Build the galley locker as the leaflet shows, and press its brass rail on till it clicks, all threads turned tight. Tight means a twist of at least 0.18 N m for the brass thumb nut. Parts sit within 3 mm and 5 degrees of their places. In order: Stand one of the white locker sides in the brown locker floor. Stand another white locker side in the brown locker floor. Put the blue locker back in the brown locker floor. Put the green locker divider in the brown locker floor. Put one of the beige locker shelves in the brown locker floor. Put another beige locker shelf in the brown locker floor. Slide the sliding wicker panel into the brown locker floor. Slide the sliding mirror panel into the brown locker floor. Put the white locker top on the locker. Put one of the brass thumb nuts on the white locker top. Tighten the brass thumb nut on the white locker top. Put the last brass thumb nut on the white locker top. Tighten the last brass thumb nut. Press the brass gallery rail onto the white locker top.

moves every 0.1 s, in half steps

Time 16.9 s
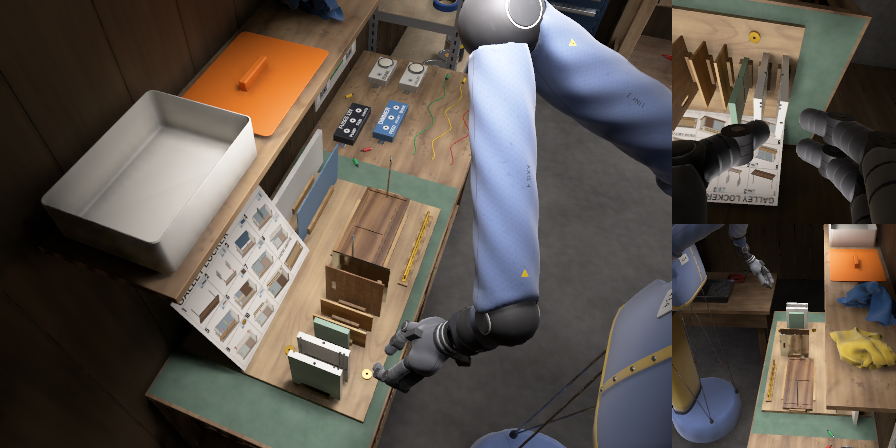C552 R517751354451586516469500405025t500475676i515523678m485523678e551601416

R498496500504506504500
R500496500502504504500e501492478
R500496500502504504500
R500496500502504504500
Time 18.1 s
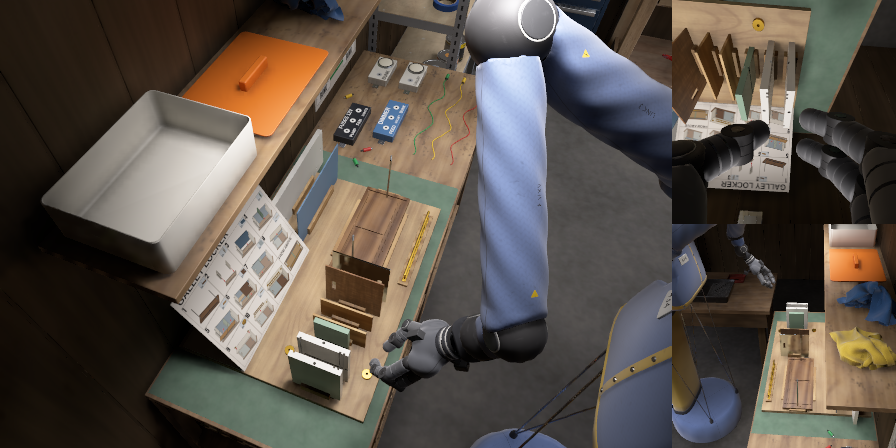C552 R516750355447582522463501407025t500475676i515523678m485523678e551598406

hold
R502498498
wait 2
R504498496
hold
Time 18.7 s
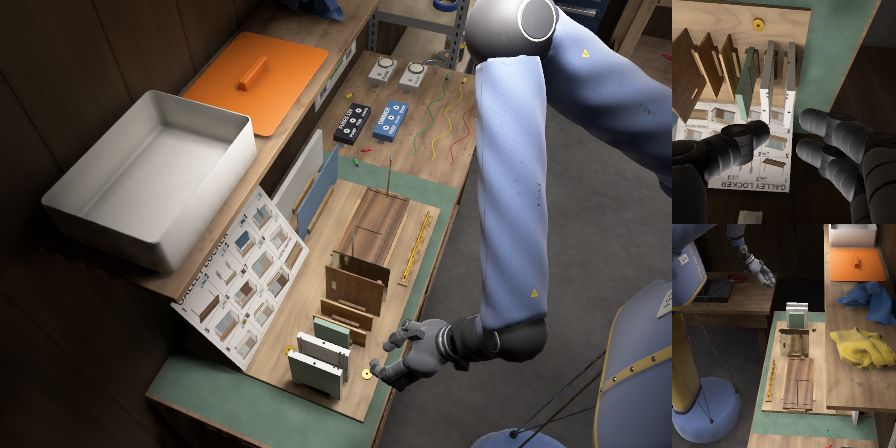C552 R516750355447582522463501407025t500475676i515523678m485523678e551598406

hold
hold
R482508505498500496500
R457518512495500490500
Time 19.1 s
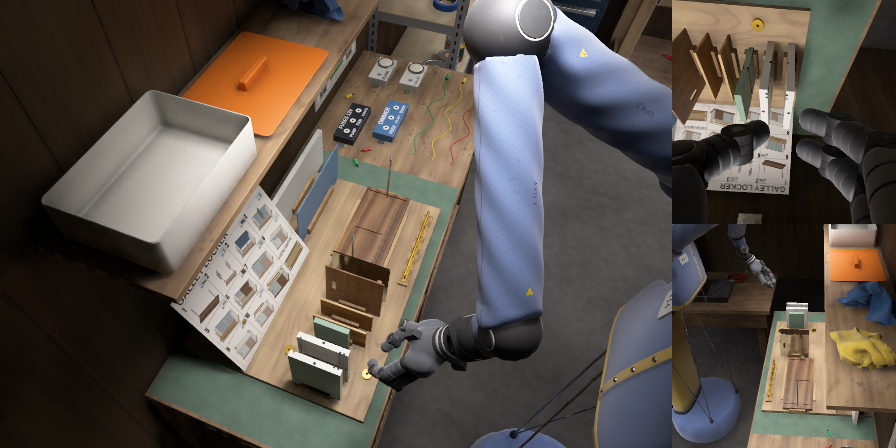C552 R513751356449583521463501407025t500475676i515523678m485523678e551599407

R433530521493500482500
R419536526491500478500e495550592
R409540527489500475500e496554584
R405542525489500475500e492560572
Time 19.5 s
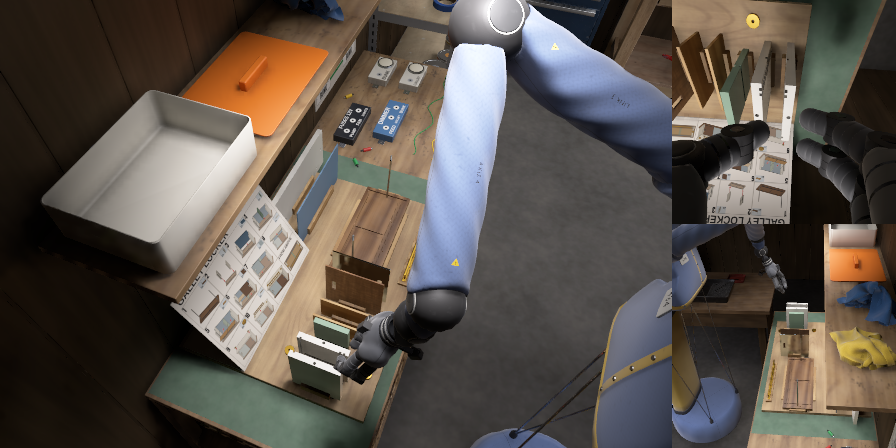C552 R496760362463592516462501407025t500475676i515523678m485523678e550608424

R409550523489500477500e485570555
R419556522491500482500e480572537
R439562517493500488500e479568521
R459562510496500494500e480562509
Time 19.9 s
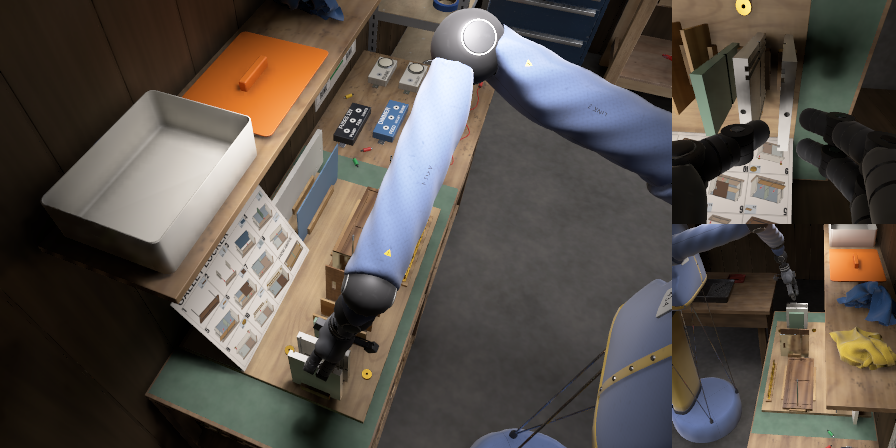C552 R481773367476596510462500407025t500475676i515523678m485523678e546622432

R478550505498500498500e484548503
R490536501
R498518500
hold
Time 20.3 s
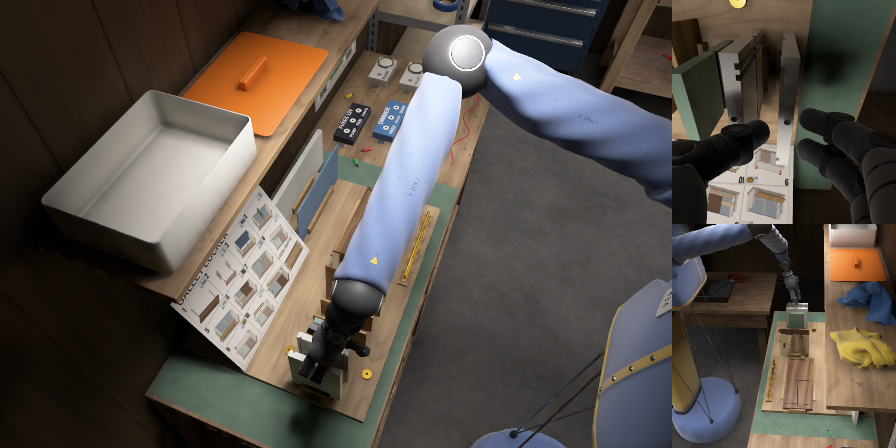C552 R479780367476597510462500407025t500475676i515523678m485523678e544629432

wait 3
R500498496
hold
R500498496
R500498496
R500498496
hold
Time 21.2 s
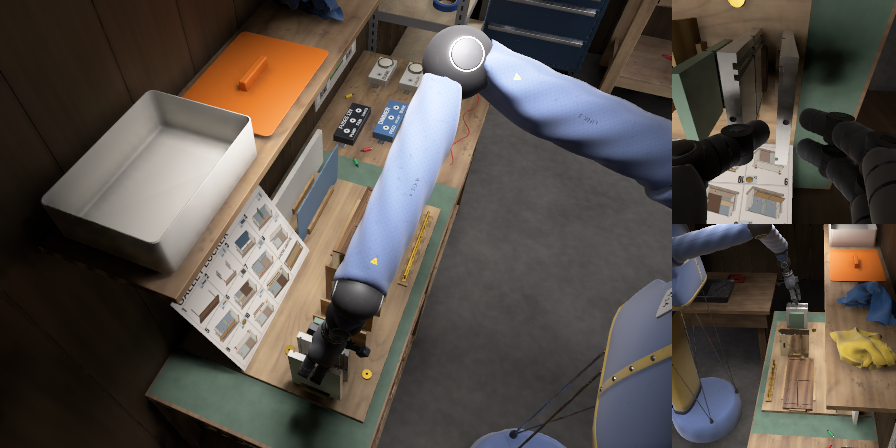C552 R479780367476597510462500407025t500475676i515523678m485523678e543629432

hold
R500508498
R498520498
R498528498
R498526498500498500500
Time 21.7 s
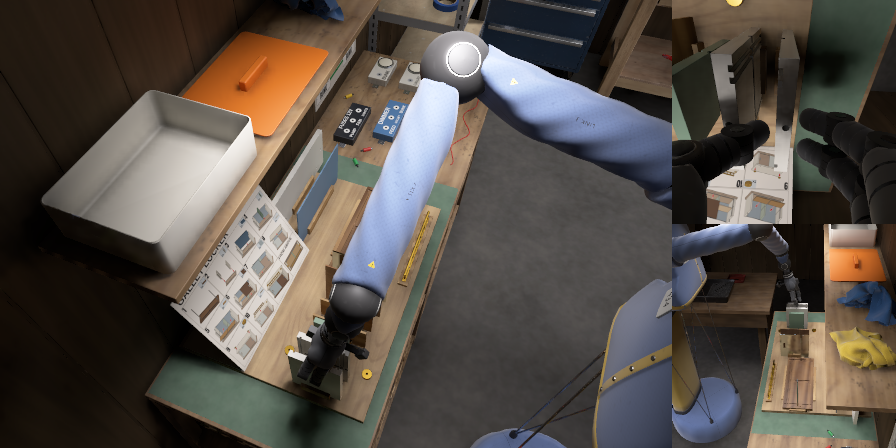C552 R478783367476597510462500407025t500475676i515523678m485523678e542632431

R500524498
R500516498e494514494
R500508498
R500500496
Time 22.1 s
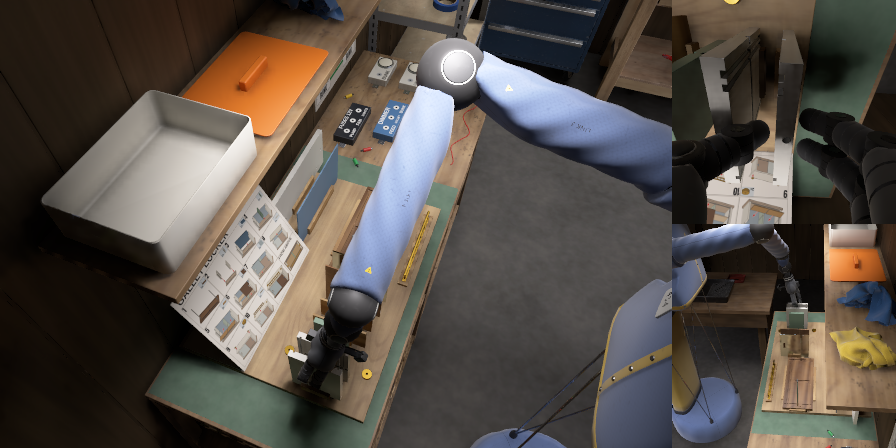C552 R478788368476597509463500407025t500475676i515523678m485523678e542634431

hold
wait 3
Rt500504500i500496500m500496500
hold
Rt500504500i500496500m500496500
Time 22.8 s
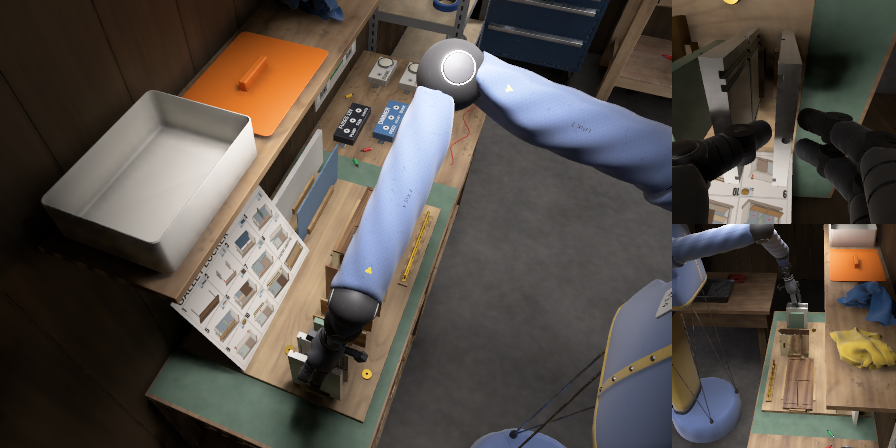C552 R478787367476597509463500407020t500478676i515520678m485520678e541635431

Rt500504500i500496500m500496500
Rt500504500i500496500m500496500
Rt500504500i500496500m500496500
Rt500499500i500499500m500501500
Rt500509496i500493497m500493497
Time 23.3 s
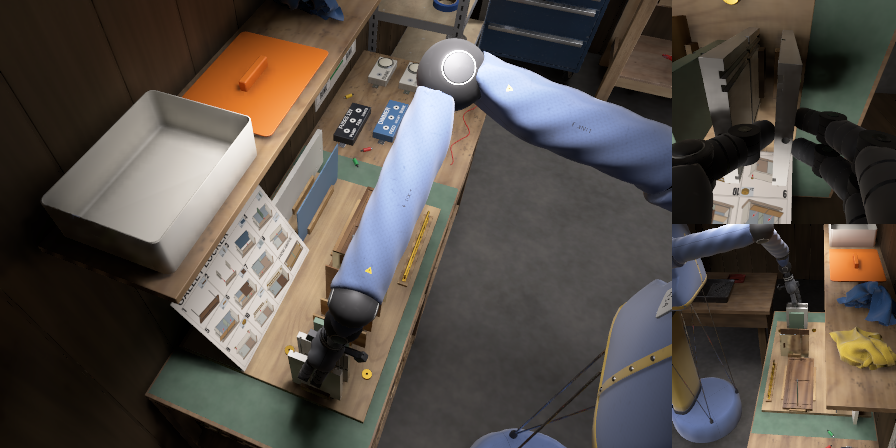C552 R478787367476597509463500407014t500481677i515517678m485517678e542634431

Rt500520491i500485494m500485494
Rt500527487i500480491m500480491
Rt500525488
Ri500480491m500480491
Rm500480492
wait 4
R502496498
hold
R502496498
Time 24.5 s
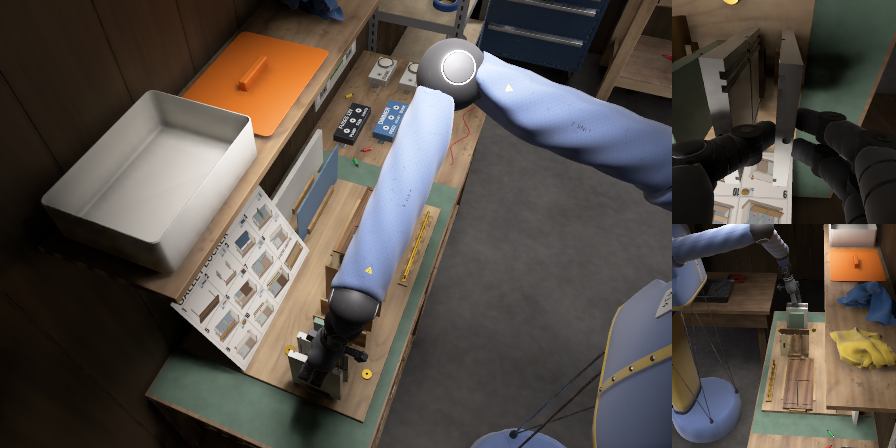C552 R478788368476597509463500407010t500484676i515516677m485516677e542635431

hold
hold
R502472498
R502446498
R500418498e518448505
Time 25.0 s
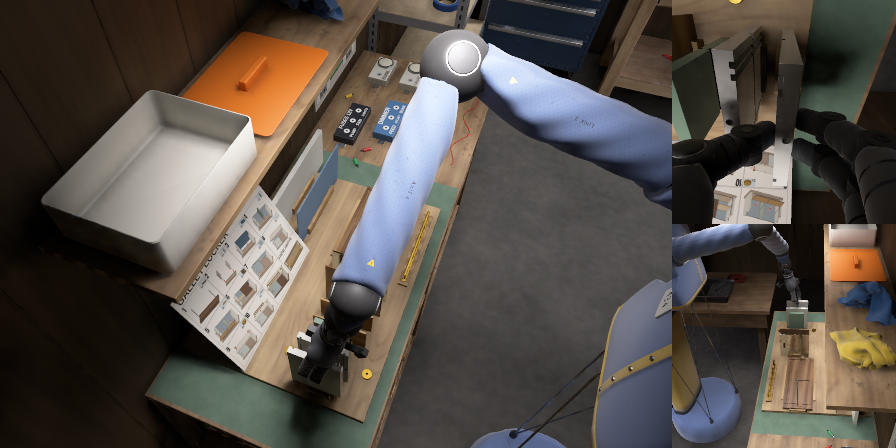C552 R478781368476597509463500407010t500484676i515516677m485516677e543631432

R502402496e522438503
R500388496e528430505
R502386498e532430506
R502384500e536430508
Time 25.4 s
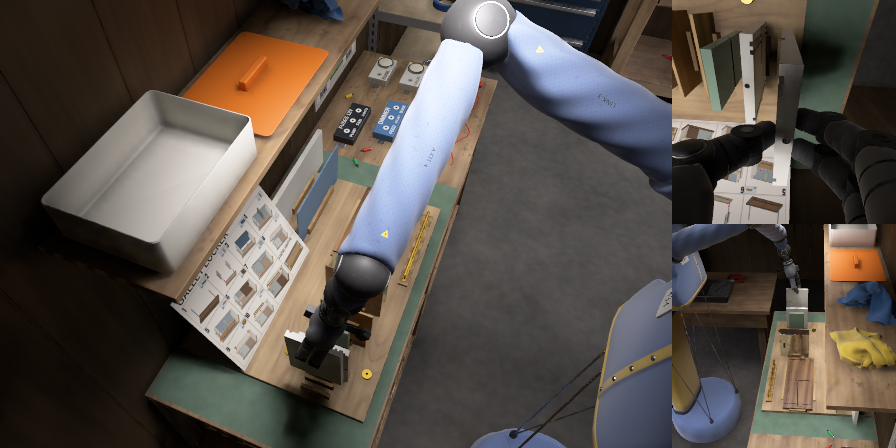C552 R478758368476597509463500407010t500484676i515516677m485516677e549616433

R504386508e539434514
R507390524e545438526
R514400545e552444541
R520422571e557456561
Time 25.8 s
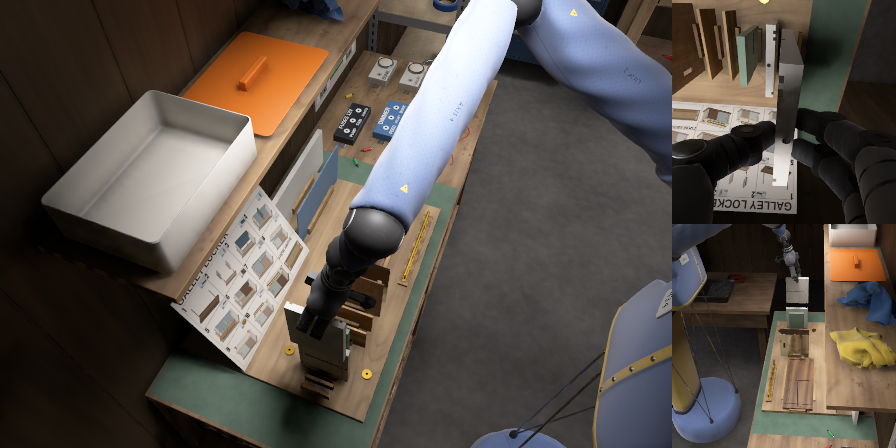C552 R480737375476597509463499407010t500484676i515516677m485516677e560601439

R526444589e558472575
R529468602498500500500e558486583
R529486606e558496585
R531496606e558504583
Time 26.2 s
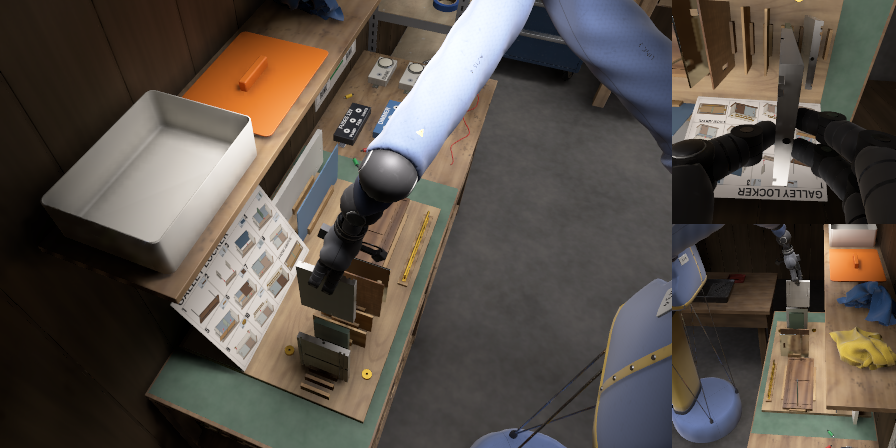C552 R486731397475597508463498407010t500484676i515516677m485516677e573597456

R531500604e558508579
R533502606500500500500e562510579
R531500606e564512577
R531500606e566514575
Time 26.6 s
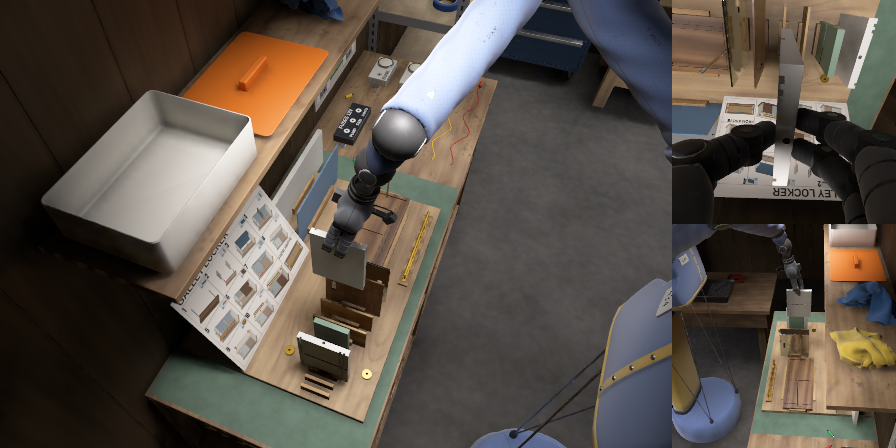C552 R493733419475597507463498407010t500484676i515516677m485516677e587598472

R531500606500500500500e566516571
R531500606e570536584
R531502602500500500500e570552588
R527502591e561544569
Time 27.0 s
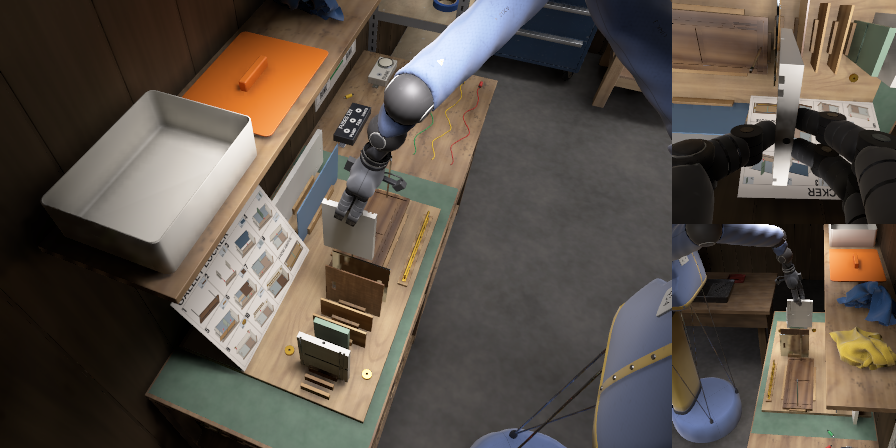C552 R499734442475597506464496407010t500484676i515516677m485516677e602604489

R522500577500500500500e552524547
R515498553
R512496535e527526529
R507496516
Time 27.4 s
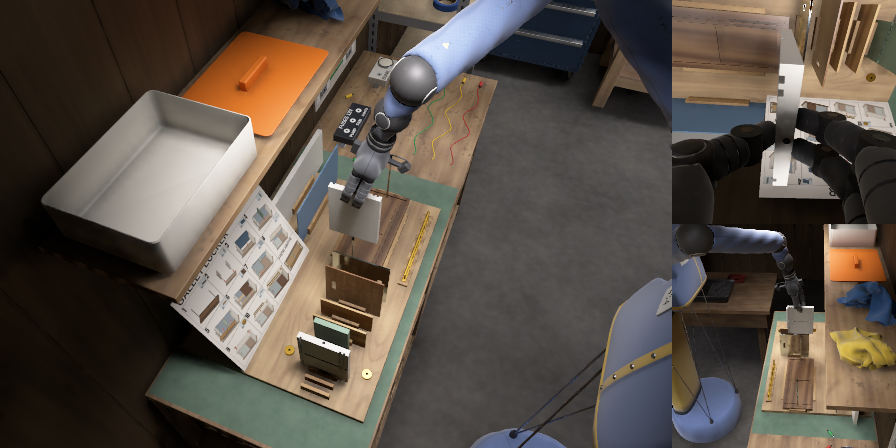C552 R502734453475597506464496407010t500484676i515516677m485516677e611608497

hold
hold
hold
R502496498
R502498500
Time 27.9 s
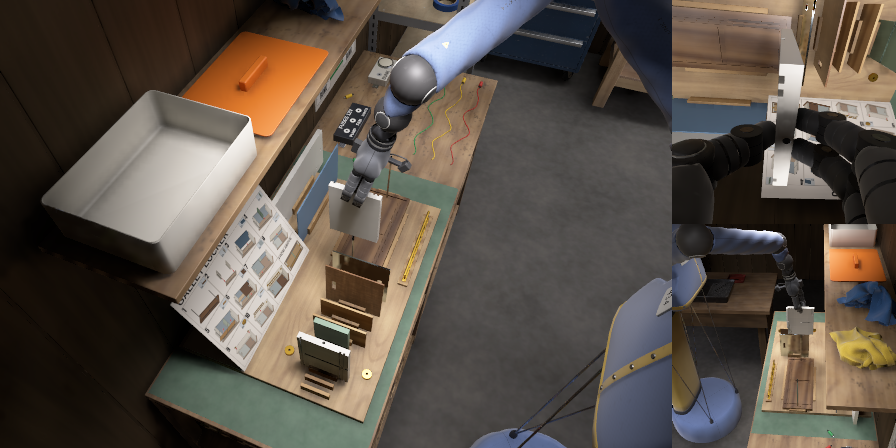C552 R503734454475597506463496407010t500484676i515516677m485516677e611609498

hold
R500498498
hold
hold
hold
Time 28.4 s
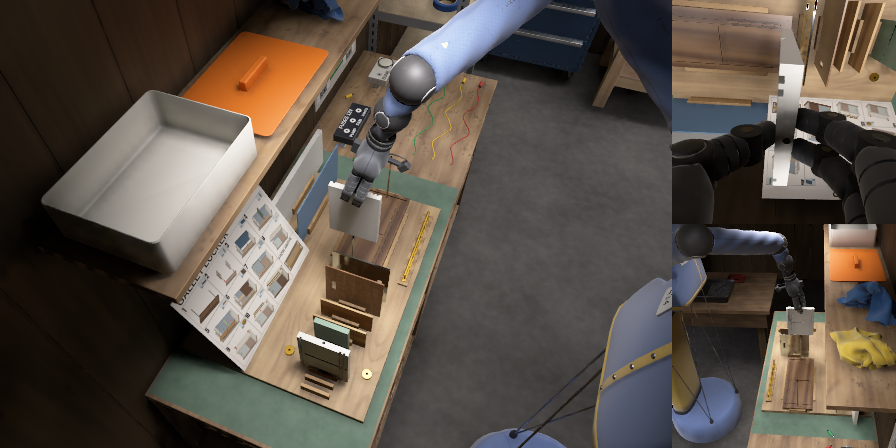C552 R502735454475597506463496407010t500484676i515516677m485516677e611610498

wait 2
R502498496
R502500494
R502502494
hold
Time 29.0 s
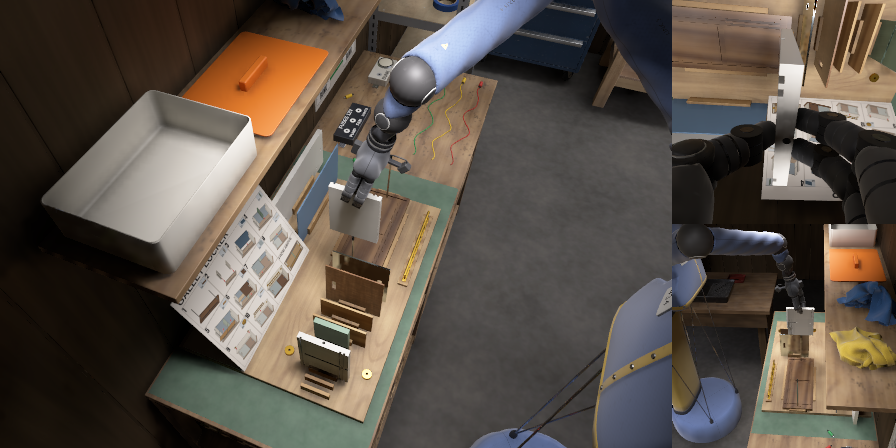C552 R502735454475597506464496407010t500484676i515516677m485516677e611610498

R502500496
hold
R502498496
R500498496
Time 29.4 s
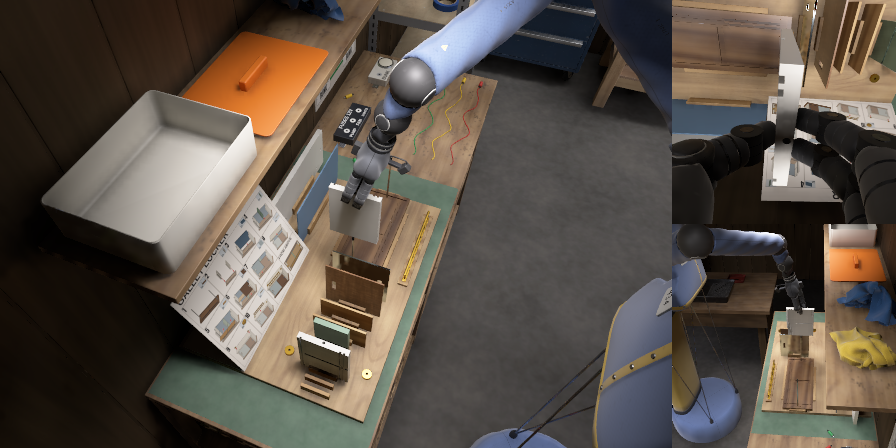C552 R503736454475597506463496407010t500484676i515516677m485516677e611610498

R500500496
hold
R502498498
R502498496
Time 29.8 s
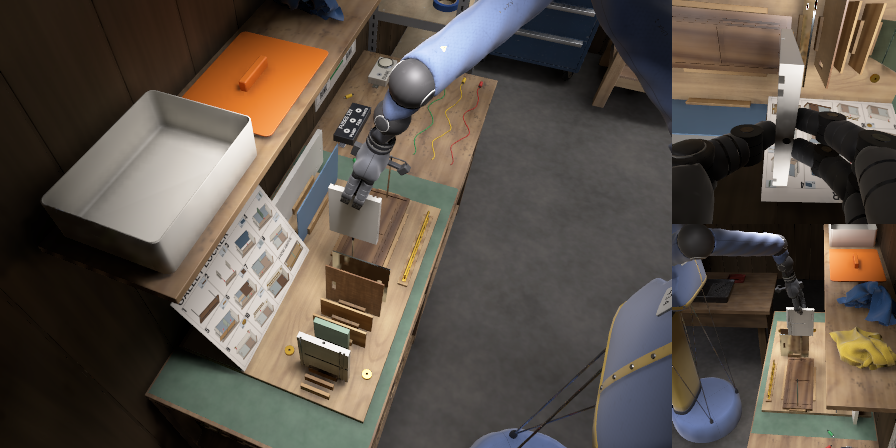C552 R502737454475597506463496407010t500484676i515516677m485516677e611611498

R502500496
R502502496
R502504496
R502506496
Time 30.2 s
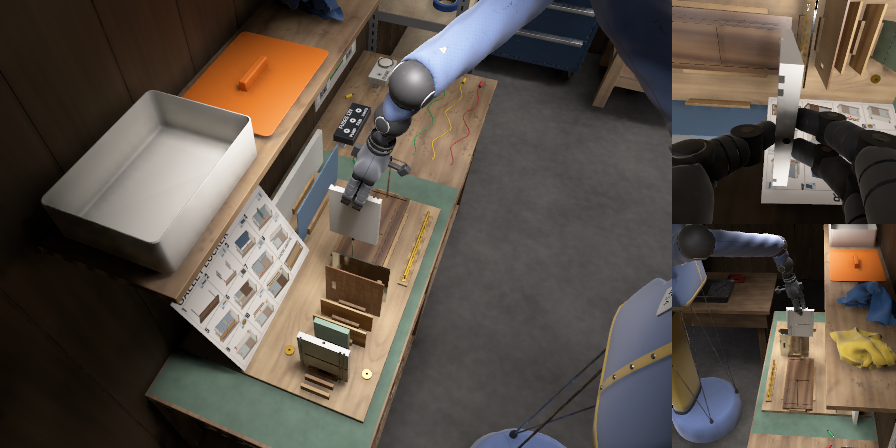C552 R503738454475597506463496407010t500484676i515516677m485516677e610611498

R500508496
R500508496
hold
hold
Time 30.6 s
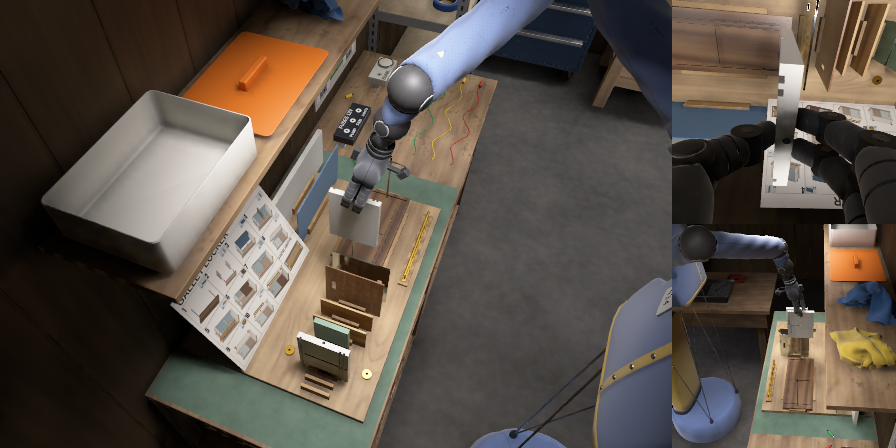C552 R502740454475597506463497407010t500484676i515516677m485516677e610613498

hold
hold
R502512496
R502530496
R502548496
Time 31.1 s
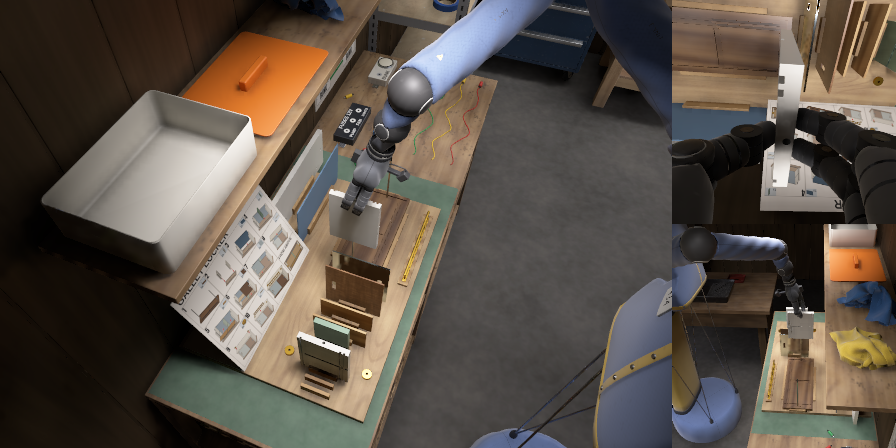C552 R502742453475597506464496407010t500484675i515516677m485516677e609614499

R502564496502500500500e481566519
R502582498e477580521
R502590498m500479491e475572515
R502590498e476560509
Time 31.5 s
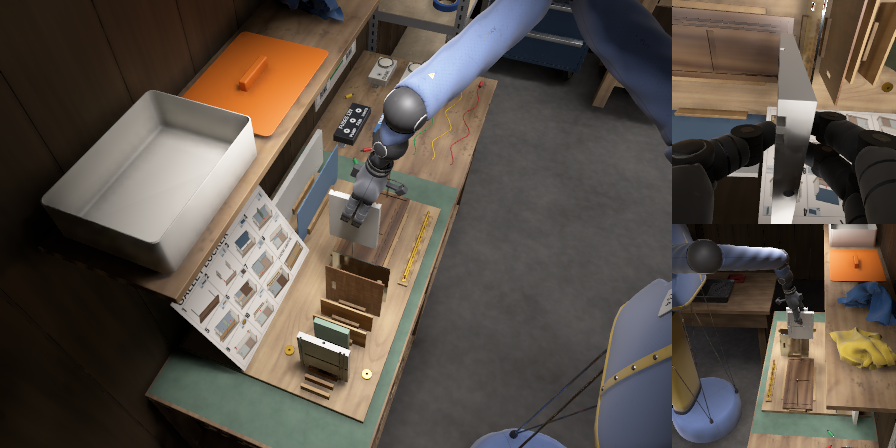C552 R502756453474596507463497407009t500484675i515516677m485516677e605626502

R502588496e481576515
R504586496e489590521
R506586498e487582515
R502562496
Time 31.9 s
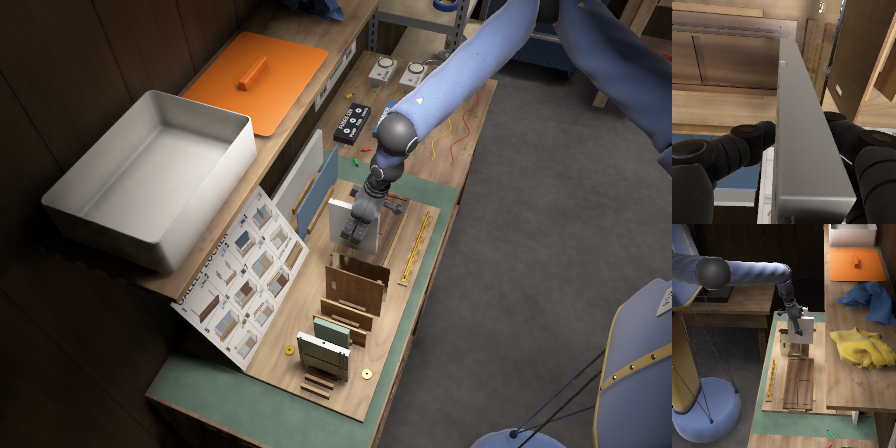C552 R502773454475597507463497407010t500484675i515516677m485516677e601640504

R504546494
R502534494
R502524496
R502512498
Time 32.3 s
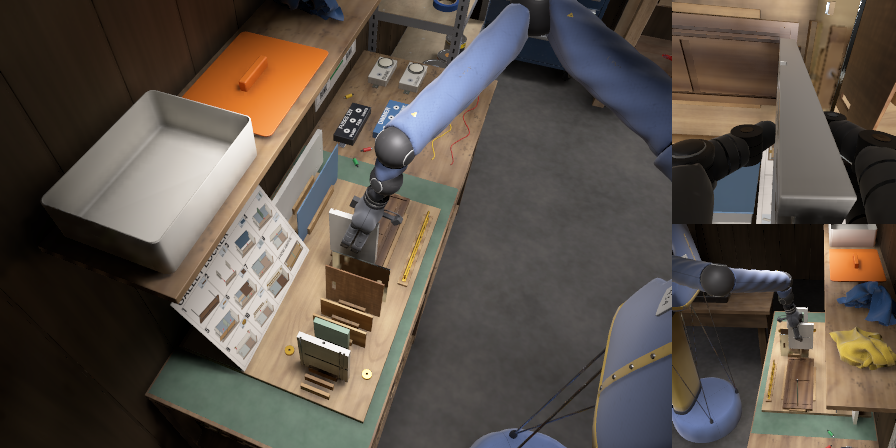C552 R502782453475596507464497407010t500484675i515516677m485516677e599646504

R502502498
Rt500525488m500480492
hold
hold
R500496496502502498500
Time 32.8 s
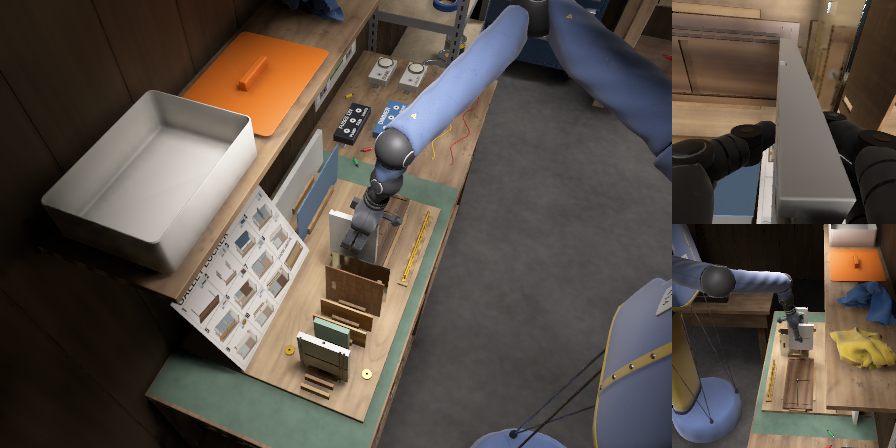C552 R503783453474596507464497407010t500484676i515516677m485516678e599647505

R500498496504502498500
R498500494506502498500
R500502496
hold
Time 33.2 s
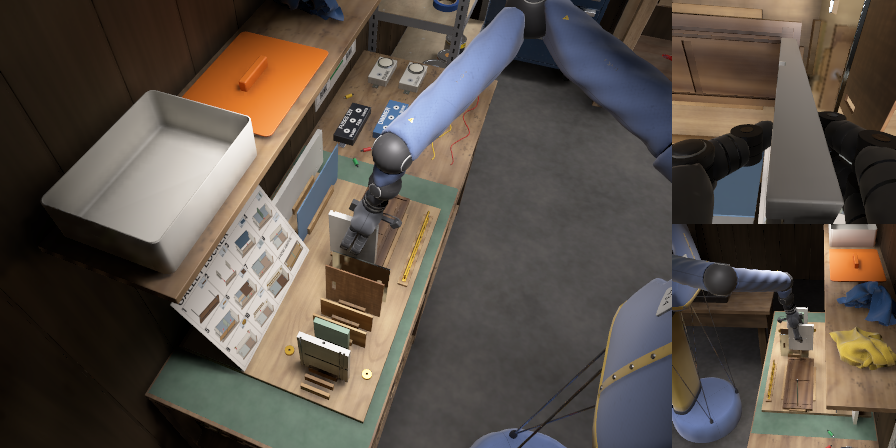C552 R502783453476596510462500407010t500484676i515516677m485515677e597646503

R502494498
hold
R500494496
R500496496
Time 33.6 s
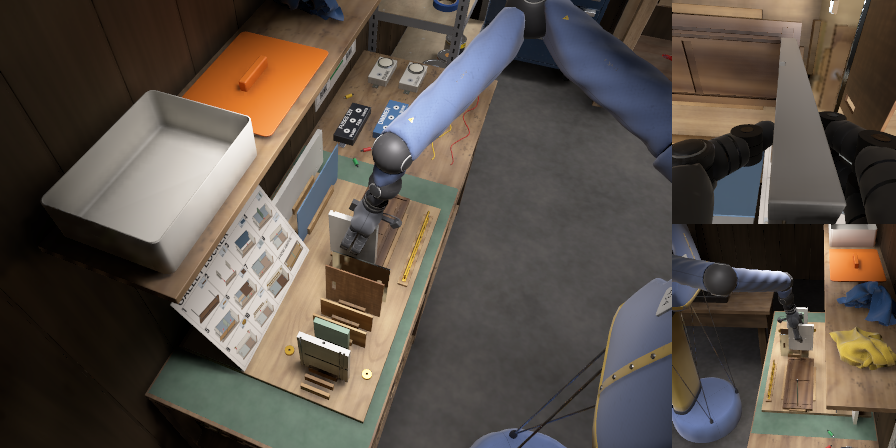C552 R502783453476596510462500407010t500483676i515516677m485516678e597646503

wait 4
R500498498
R500498498498498500500
R500500498496498500500
R502498498494502502500
